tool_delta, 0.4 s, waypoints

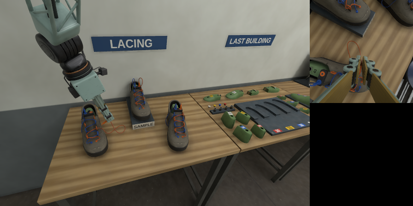R -198 421 494, 20 96 20, 60 4 -80, 5. Camera 585, 2 56 83, 100 -3 0

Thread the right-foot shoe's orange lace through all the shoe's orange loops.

R471469479482517550495
